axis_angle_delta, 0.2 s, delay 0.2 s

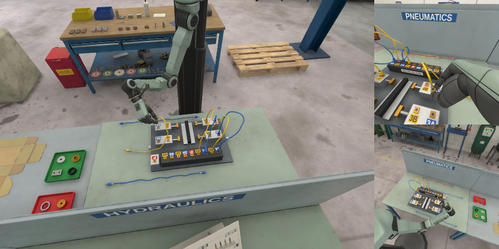R 598 -132 176, -9 53 -84, 98 18 1, 0, tips 21 43 148, 22 69 150, 9 54 76, -14 52 67. Base. Camera 1271 172 1033, -61 -9 -79, -14 99 -1

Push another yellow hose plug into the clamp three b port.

position: -3.6 4.5 -4.5; rotation: 0.87 0.23 0.44 9.9; thumb: 0.5 3.6 -1.7; index: 0.8 -3.8 -2.0; middle: 0.0 0.0 0.0; ring: 0.0 -0.1 0.0
base: 0.0 0.0 0.0
